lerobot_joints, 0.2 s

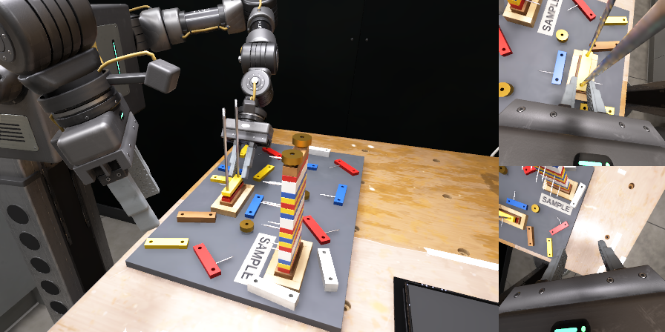R joints 140 62 -117 134 -74 16 -43, 425 -348 218, 27 13 -95, 44 -90 0, 60. L joints 102 22 -117 113 -27 8 -96, 451 -10 73, -9 -62 -78, -99 14 0, 19. Torso joints 705. Base. Camera 612 -628 436, -19 86 -48, 98 21 -1
{"right_j1.pos": 140.1, "right_j2.pos": 61.6, "right_j3.pos": -117.5, "right_j4.pos": 134.4, "right_j5.pos": -74.2, "right_j6.pos": 16.0, "right_j7.pos": -43.2, "right_grip.pos": 54, "left_j1.pos": 102.0, "left_j2.pos": 22.2, "left_j3.pos": -116.9, "left_j4.pos": 112.9, "left_j5.pos": -26.7, "left_j6.pos": 7.6, "left_j7.pos": -96.3, "left_grip.pos": 18, "t1.pos": 705.4, "forward.pos": 0.0, "left.pos": 0.0, "turn_left.pos": 0.0}

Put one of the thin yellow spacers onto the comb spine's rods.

{"right_j1.pos": 140.2, "right_j2.pos": 61.6, "right_j3.pos": -117.5, "right_j4.pos": 134.4, "right_j5.pos": -74.2, "right_j6.pos": 16.1, "right_j7.pos": -43.2, "right_grip.pos": 54, "left_j1.pos": 101.6, "left_j2.pos": 22.1, "left_j3.pos": -117.5, "left_j4.pos": 112.5, "left_j5.pos": -26.2, "left_j6.pos": 7.3, "left_j7.pos": -96.7, "left_grip.pos": 9, "t1.pos": 705.1, "forward.pos": 0.1, "left.pos": 0.0, "turn_left.pos": 0.0}
